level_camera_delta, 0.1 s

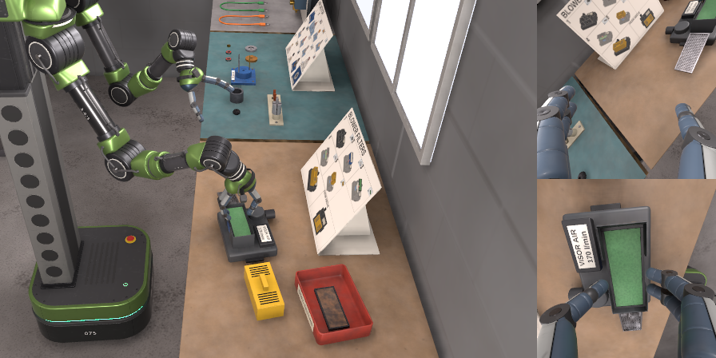R -33 1119 1257, -1 100 0, -97 -1 -25, 49, tips 0 -33 145, 12 34 147, -12 34 146. L -134 998 1678, 73 62 -29, -64 47 -61, 126, tips 0 75 145, 12 -74 147, -12 -74 147. Base. Camera 2077, 3 62 79, 100 -5 0

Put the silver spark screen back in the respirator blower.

R488482549492501498530t500484501i500514501m500514500 L500500500 B500500500
